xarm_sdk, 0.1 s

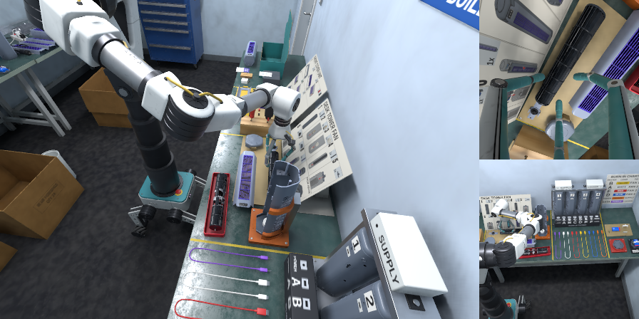R 597 -89 75, 0 1 -100, -100 0 0, 68, tips 0 -40 200, 35 20 200, -35 20 200. Base. Camera 500 -735 754, -5 67 -74, 99 12 4
arm.set_servo_cartesian([596.7, -89.2, 74.7, 179.9, 0.4, -89.9])
arm.set_gripper_position(329)
arm.move_thumb(0.0, -40.4, 199.6)
arm.move_index(34.9, 19.9, 199.7)
arm.move_middle(-34.9, 19.9, 199.6)
base.move(0.0, 0.0, 0.0)

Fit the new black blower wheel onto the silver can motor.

arm.set_servo_cartesian([596.6, -91.1, 48.7, 180.2, 0.0, -90.4])
arm.set_gripper_position(330)
arm.move_thumb(0.0, -40.6, 199.6)
arm.move_index(35.2, 20.0, 199.7)
arm.move_middle(-35.0, 20.1, 199.6)
base.move(-0.1, 0.1, 0.0)
